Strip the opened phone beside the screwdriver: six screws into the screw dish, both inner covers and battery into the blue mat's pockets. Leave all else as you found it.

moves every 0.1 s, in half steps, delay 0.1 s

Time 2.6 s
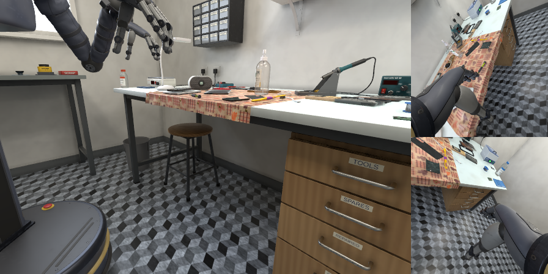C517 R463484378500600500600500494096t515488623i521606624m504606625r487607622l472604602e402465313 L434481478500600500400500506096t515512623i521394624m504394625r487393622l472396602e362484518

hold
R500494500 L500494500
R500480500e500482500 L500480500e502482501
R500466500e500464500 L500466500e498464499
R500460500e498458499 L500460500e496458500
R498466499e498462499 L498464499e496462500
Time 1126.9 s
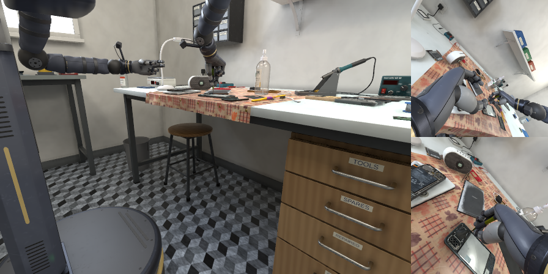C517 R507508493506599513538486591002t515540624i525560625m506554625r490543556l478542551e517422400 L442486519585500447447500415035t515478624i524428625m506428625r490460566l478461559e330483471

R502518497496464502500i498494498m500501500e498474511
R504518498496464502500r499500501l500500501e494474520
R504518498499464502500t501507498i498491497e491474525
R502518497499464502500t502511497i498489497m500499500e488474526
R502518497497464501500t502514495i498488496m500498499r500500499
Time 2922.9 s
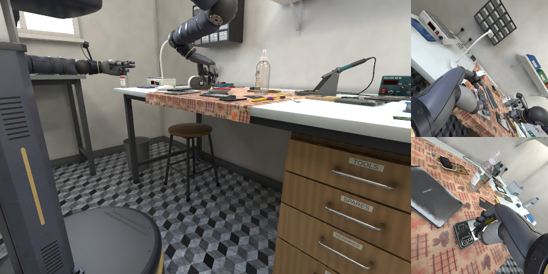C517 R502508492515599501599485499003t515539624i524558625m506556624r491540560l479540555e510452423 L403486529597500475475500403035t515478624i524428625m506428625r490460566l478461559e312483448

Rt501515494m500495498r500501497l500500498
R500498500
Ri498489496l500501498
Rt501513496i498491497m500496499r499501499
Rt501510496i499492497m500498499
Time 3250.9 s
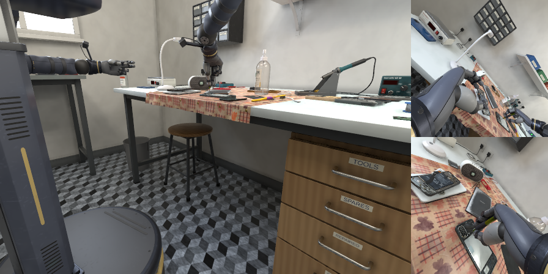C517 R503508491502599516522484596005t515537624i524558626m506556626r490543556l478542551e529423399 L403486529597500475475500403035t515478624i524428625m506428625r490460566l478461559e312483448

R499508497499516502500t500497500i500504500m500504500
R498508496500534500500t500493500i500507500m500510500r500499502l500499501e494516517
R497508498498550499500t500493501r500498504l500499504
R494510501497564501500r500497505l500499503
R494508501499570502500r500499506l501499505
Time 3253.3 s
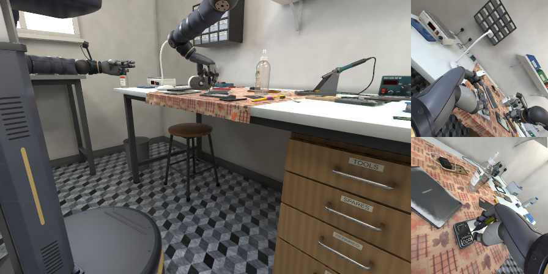C517 R502508492516599501599484498012t515534625i524561626m506561626r490540566l478539560e512441428 L403486529597500475475500403035t515478624i524428625m506428625r490460566l478461559e312483448

Rt501508497i499495498m500497498r500500498l500500498
R501508498t500502500i500496499m500497500r500499500l501500500
Rt500505499i499495499m500497499r500500499
R501510498t501511497i499491498m500494498r500501498l500501498e502496501
R501514498t502518493i498489496m499492496r500500497l500500497
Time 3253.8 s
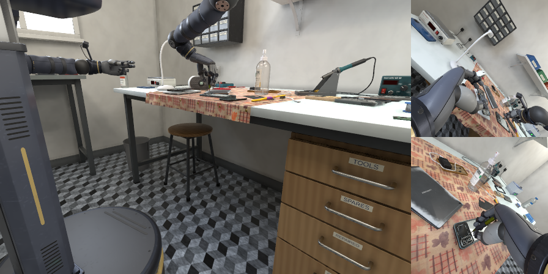C517 R502508492516599502599484498006t515537625i524559626m506557626r490540565l479539559e512441428 L403486529597500475475500403035t515478624i524428625m506428625r490460566l478461559e312483448

R499514497t502515494i498491496m499494497r500500497l501500497
R500516496t502513496i498492497m500495498r500500497l501501498
R502516497499498502500t502511497m500497499r500500497l501501498
R502516497499496502500t502513495i498491497m500496498r500500497l500500498
R502516497499492502500t502512495m500496498r500500497l500500498
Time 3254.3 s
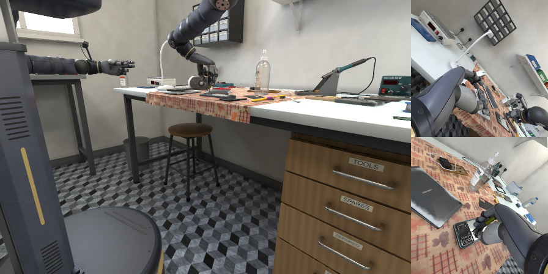C517 R502508492516599502599484499003t515538624i524558626m506555625r490540561l479540555e513440428 L403486529597500475475500403035t515478624i524428625m506428625r490460566l478461559e312483448

R502516497497488501500t501510497i498492498m500497499l500500498
R502516497497484501500t501509497m500498499r500501498l500501498
R502516497499480502500t502511497i498492497m500497499l500501498
R502516494499478502500t502510497i498493497m500498499r500501498
R502516494497476501500t502508498i498494498r499501499l500501499
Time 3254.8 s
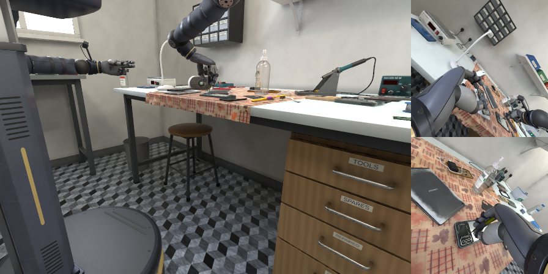C517 R502508492516599504598484511003t515538624i524557626m506555625r490541558l479541552e515439425 L403486529597500475475500403035t515478624i524428625m506428625r490460566l478461559e312483448

R502516497497476501500t501507498m500499500r499502499
R502516497498478503500
R503516495498478503500t501506498i499494498r500501501l500500501e511492483
R502516494497476501500t501505498e511490483
R500516496497476501500t501504499i499495498m501500500r500499502l501499502e511492483
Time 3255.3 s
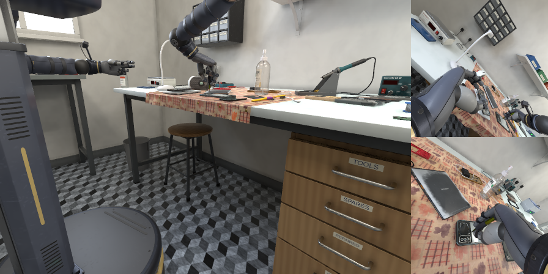C517 R502508491514599507594484532004t515538624i524558626m506556625r490543556l478542551e519436420 L403486529597500475475500403035t515478624i524428625m506428625r490460566l478461559e312483448

R500516496497478501500r500499502l501499502e511494483
R503516495499478502500t501507498i498494498m500499499
R500516496499478502500t501508498i498493498
R500516496497478501500r500501499l500500499
R502516497497476501500m500498500r500501498
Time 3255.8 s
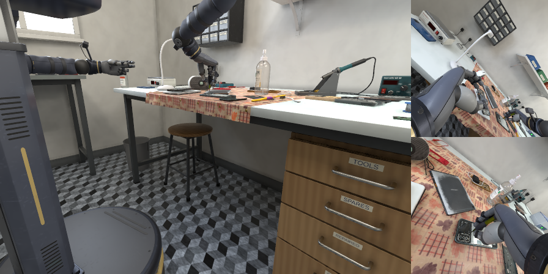C517 R502508491513599510585484550004t515538624i524558626m506556625r490542559l479541554e522433415 L403486529597500475475500403035t515478624i524428625m506428625r490460566l478461559e312483448

R503516495498476503500l500501498
R503516495498478503500t502507498m500499500
R503516495497478501500t502505498i499494498l501500500
R500516496497478501500t502504499i499495498r500499501l501499502e507490485
R500516496497478501500t501503499m500501500r500499503e507490485
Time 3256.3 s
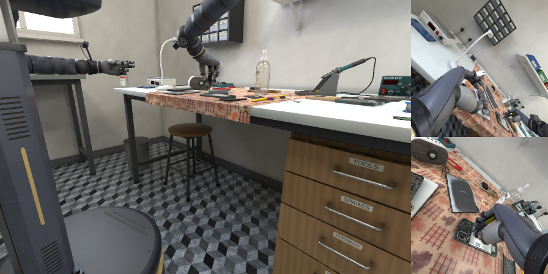C517 R503508491511599512572484568004t515538624i524558626m506556625r490542557l478542552e525431409 L403486529597500475475500403035t515478624i524428625m506428625r490460566l478461559e312483448

R502516497497476501500l500499502e506494483
R503516495499476502500t501505498i498494498m500499499e506492483
R503516495499478502500t502508498i498493498m500497499e506492483
R503516495497478501500t502510497i498492498m500496499r500501498l500501498
R502516497497478501500t502513496i498490497m500495499
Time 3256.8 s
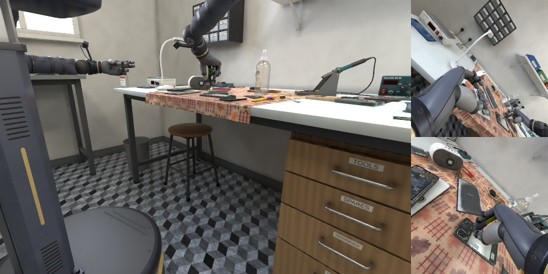C517 R503508491508599514556484581004t515538624i524558626m506556625r490541560l478540554e527427405 L403486529597500475475500403035t515478624i524428625m506428625r490460566l478461559e312483448

R502516497497478501500t502512496i498491497m500496498r500501497
R503516495497478501500t502509497i498493497m500498499l500501498
R503516495499478502500t502507498i498494498m500499499
R502516497499478502500t502505499m500499500l501500500
R504514498497478501500i499494498r500500501l501499501
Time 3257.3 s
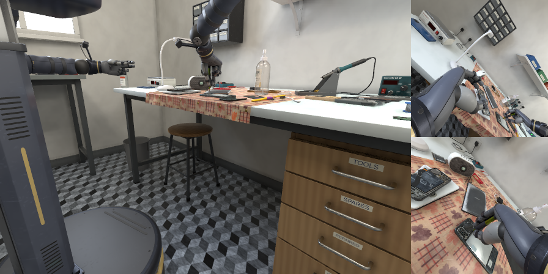C517 R503508491505599516538483591004t515538624i524558626m506556625r490543557l478542551e529425400 L403486529597500475475500403035t515478624i524428625m506428625r490460566l478461559e312483448

R504512498497482501500m500499500r500499502l501499502
R502512497497486501500t501504499i499495499l500499502
R502512497497490501500t501503499m500500499r500499502l500499502
R501512498499494502500i499496499r500499502l500499502
Rt501502499r500499503l501500502
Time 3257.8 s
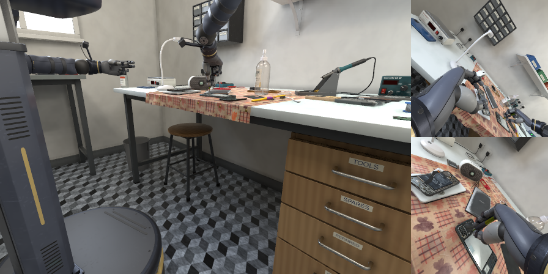C517 R503508491503599516523484596005t515537625i525558626m506556625r490541559l478540554e529423399 L403486529597500475475500403035t515478624i524428625m506428625r490460566l478461559e312483448

Rl501500502
R502512497497500501500t501503499r500500502
Rt502507498i498495498m500498500
Rt502510497i498493497m500497499r500501498l500501498
Rt502511497m500496499l500500498
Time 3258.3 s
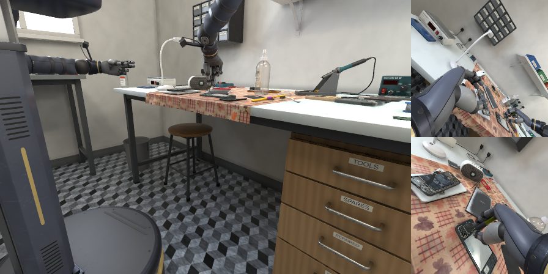C517 R503508491502599516522484596005t515537624i524558626m506557625r490541562l479540556e529422398 L403486529597500475475500403035t515478624i524428625m506428625r490460566l478461559e312483448

Rt501505499i499496499m500498499r500500499l500500499
R501510498t500499500i500500501m500501500r500500502l500500501
R501508498t500498500i500501500m500502500l500500502
Rt500497500i500503500m500503500r500500501
R500508500500508500500t500496500i500504499m500504500
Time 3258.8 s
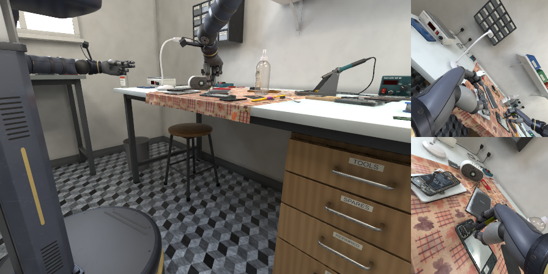C517 R503508491502599516522484596007t515536624i525559627m506558625r491541562l479540556e529422398 L403486529597500475475500403035t515478624i524428625m506428625r490460566l478461559e312483448

R498508499500524500500t500492500i500509499m500509500r500499501e497510512
R497508498499542502500i499506499m500506500r500500502l500500501
R497508501497558501500m500504500l500500502
R494508501497568501500i499500500r499500502
R496508500498570499500i500499500e474534562
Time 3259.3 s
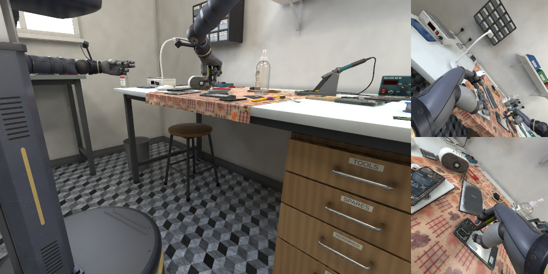C517 R503508491507599514555485582023t515528624i524567625m506565625r491541564l478540558e528426403 L403486529597500475475500403035t515478624i524428625m506428625r490460566l478461559e312483448

R497508501498570499500l500499501e469532566
R496508502500572500500r500500501e465536565
R496508502500572500500e462536563
R498508503497570501500l501500501e458534561
R498508503497564501500
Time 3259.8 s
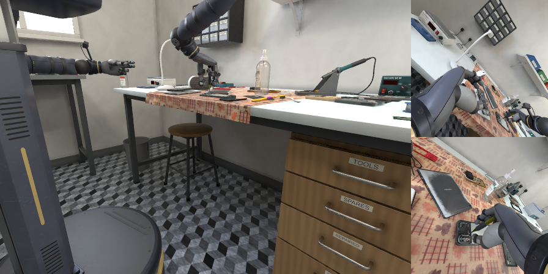C517 R503508492514599507594484530023t515528624i524566625m506566625r490541566l478539559e520435419 L403486529597500475475500403035t515478624i524428625m506428625r490460566l478461559e312483448

R498508503498550499500
R497508501498532499500
R499508497499516502500
R501508498
hold
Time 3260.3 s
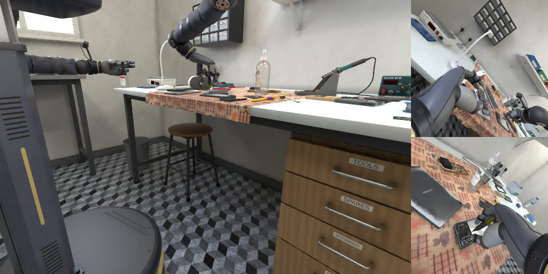C517 R502508492515599502599485498023t515528624i524566625m506566625r490541566l479539560e513440428 L403486529597500475475500403035t515478624i524428625m506428625r490460566l478461559e312483448

hold
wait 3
Rt500505500i500495500m500495500
hold
Rt500505500i500495500m500495500
Rt500505500i500495500m500495500
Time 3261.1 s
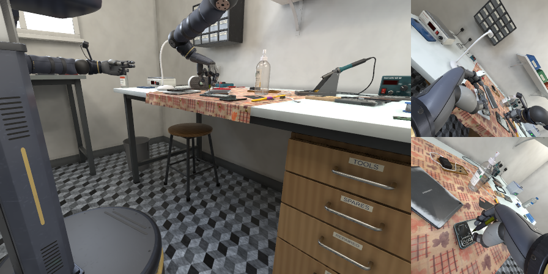C517 R502508492515599502599485498015t515532624i524562625m506561625r490541566l479539560e513440428 L403486529597500475475500403035t515478624i524428625m506428625r490460566l478461559e312483448

Rt500504500i500495500m500495500
Rt500504500i500495500
Rt500503499i499498499m500499499l500500499
Rt501509496i499495497m499496497r500500497l500500498
Rt502515494i498493497m499493496l500500497
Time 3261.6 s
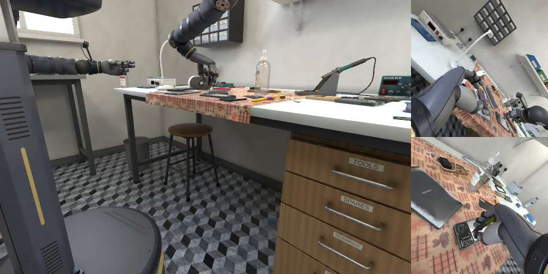C517 R502508492515599502599485498007t515536624i524558626m506558625r490541566l479539559e513440428 L403486529597500475475500403035t515478624i524428625m506428625r490460566l478461559e312483448

Rt502515494i498492497r500500497l501500497
Rt501515495i498491497m500493497r500500497
Rr500500497l501501498
R501510498l500500498
R500512496i498490497r500500497l500500498
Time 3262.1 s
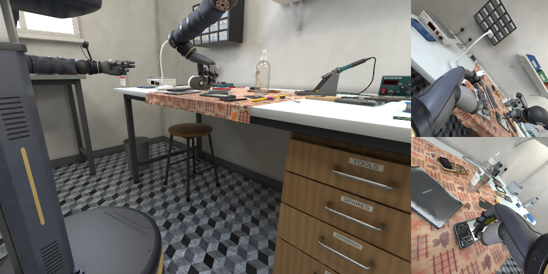C517 R502508492515599502599485498003t515538624i524558625m506556624r490541561l479540555e513440428 L403486529597500475475500403035t515478624i524428625m506428625r490460566l478461559e312483448

R500514496t501515494l500500498
hold
R502516497497498501500i498490496m500494498r500501498l500501498
R502516497497496501500
R502516497499492502500
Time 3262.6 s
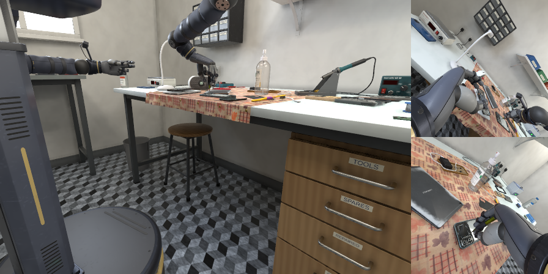C517 R502508492516599502599484499003t515538623i524557625m506555624r490541558l478540552e513441428 L403486529597500475475500403035t515478624i524428625m506428625r490460566l478461559e312483448

R502516497499488502500r500501499l500501499
R500516496497484501500
R500516496497480501500
R503516495499478502500r499501499e515488484
R502516494499476502500
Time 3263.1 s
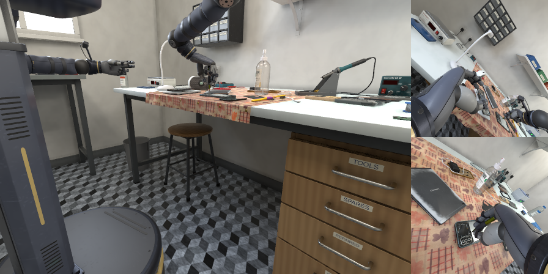C517 R502508492516599504598484513003t515538623i524557625m506555624r490542557l478542551e515439425 L403486529597500475475500403035t515478624i524428625m506428625r490460566l478461559e312483448

R502516494497476501500
R503516495497478501500
R503516495499478502500
R502516494499478502500
R502516494497478501500
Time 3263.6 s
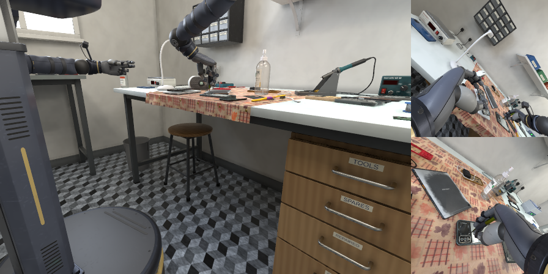C517 R502508491514599508593484534003t515538623i524557625m506555624r489543556l478542551e519436421 L403486529597500475475500403035t515478624i524428625m506428625r490460566l478461559e312483448

R502516497497476501500
R503516495497476501500
R502516494497478501500
R503516495499478502500
R503516495498478503500e510486485
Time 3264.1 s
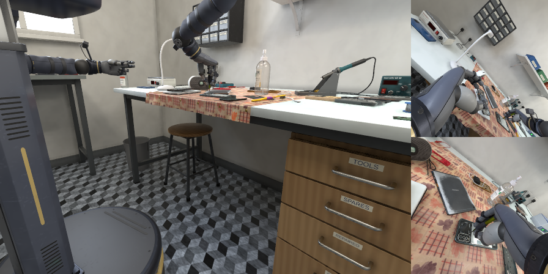C517 R502508491513599511583483553003t515538623i524557625m506555624r489543556l478542551e522434415 L403486529597500475475500403035t515478624i524428625m506428625r490460566l478461559e312483448

R503516495496478502500e509486487
R502516497497478501500
R502516494497476501500
R502516494497476501500
R503516495497478501500
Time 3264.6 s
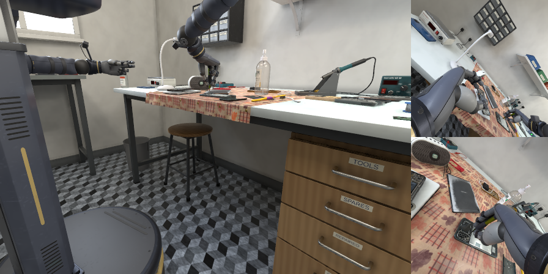C517 R503508491510599513570484569002t515538623i524557625m506555624r489543556l478542551e525430410 L403486529597500475475500403035t515478624i524428625m506428625r490460566l478461559e312483448

R503516495497478501500
R503516495499478502500
R503516495499478502500t500515494m500496498
R503516495497478501500
R502516497497478501500
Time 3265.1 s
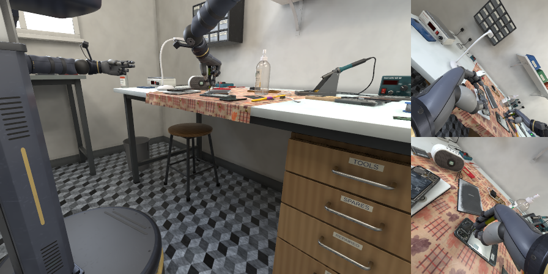C517 R503508491508599515554483582003t515539623i524557625m506555624r489543556l478542551e527428404 L403486529597500475475500403035t515478624i524428625m506428625r490460566l478461559e312483448

R504516498497478501500e505490489
R505516496497476501500e505488489
R505516496497476501500e505488489
R504514498497478501500
R504514498497480501500
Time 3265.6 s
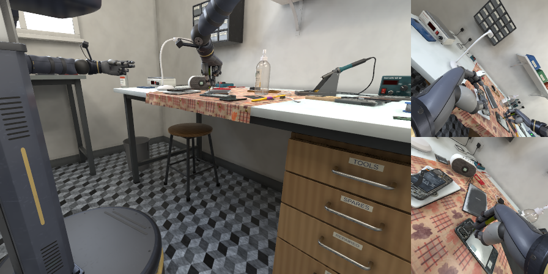C517 R503508491504599516535484592003t514539623i524557625m506556625r489543556l478542551e529424401 L403486529597500475475500403035t515478624i524428625m506428625r490460566l478461559e312483448

R504512498499482502500
R504512498499486502500
R504512498497490501500
hold
R501512498498498499500
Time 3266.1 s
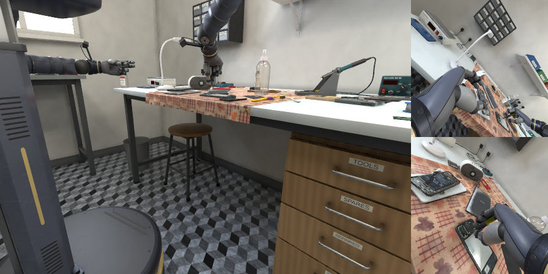C517 R503508491502599516522484596003t514539623i524557625m506556625r489543556l478542551e529422399 L403486529597500475475500403035t515478624i524428625m506428625r490460566l478461559e312483448

hold
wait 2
R503510499t501508498i499495498m500497499
R503508499t500501500i500499500m500499500
Rt500499500i500502500m500502500
R501508498500502500500t500498500i500503500m500503500
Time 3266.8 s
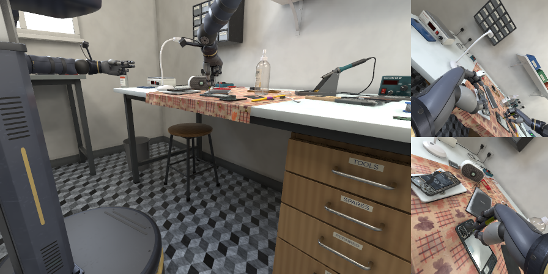C517 R503508491502599515522484596004t514538624i525557625m506556625r489543556l478542551e529422399 L403486529597500475475500403035t515478624i524428625m506428625r490460566l478461559e312483448

R501508498500516500500t500497500i500504500m500504500
R498508499499534502500t500493500i500507500m500508500r500499502l500499501
R496508500499552502500t500493500i499506500r501497503l500499503e490524530
R496508500500564500500r500498506
R496508500498570499500t501497500r500499504l501499506
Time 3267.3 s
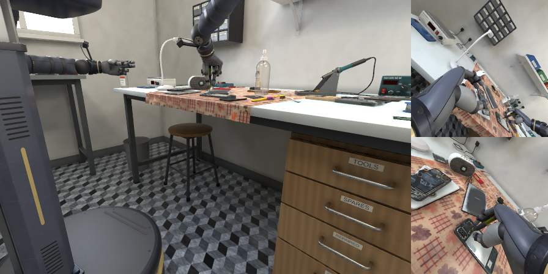C517 R503508491505599515544484588018t514531624i524565625m506564625r490541558l478541552e528425402 L403486529597500475475500403035t515478624i524428625m506428625r490460566l478461559e312483448

R497508501497570501500r500500503e472536563
R496508502498570499500r500500502l500500503e468530568
R496508502498570499500r500500502l500500502e462536566
R496508502498572499500r500500502e460536562
R498508503499570502500r500500502e459534557
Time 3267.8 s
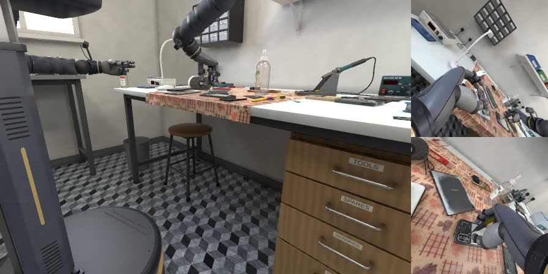C517 R503508491513599509589484543022t515528624i524566625m506565625r490540563l478540558e521434418 L403486529597500475475500403035t515478624i524428625m506428625r490460566l478461559e312483448

R498508503499558502500r500500502e464526546
R499508502498542499500l501499501e469522533
R500508500498522499500
hold
R501508498499502502500
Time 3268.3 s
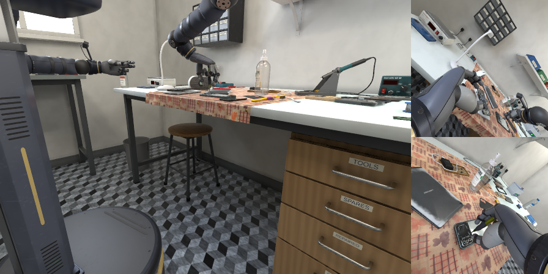C517 R502508492516599502599484499022t515528624i524566625m506565625r490540566l479539560e513440428 L403486529597500475475500403035t515478624i524428625m506428625r490460566l478461559e312483448

hold
hold
hold
R499508497
hold
hold
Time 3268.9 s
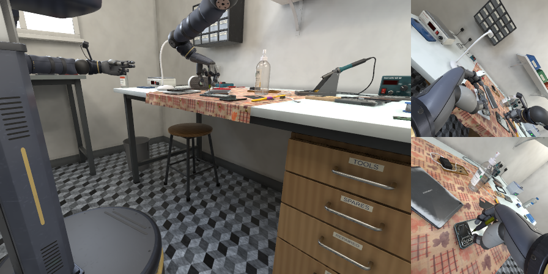C517 R502508492515599502599485499022t515528624i524566625m506565625r490540566l479539560e513440428 L403486529597500475475500403035t515478624i524428625m506428625r490460566l478461559e312483448

hold
Rt500503500i500495500m500496500
hold
R502508497t500503501i500495500
Rt500503501i500495500m500496501
R501508498t500503500i500495500m500496500
Rt500505500i500495500m500496500
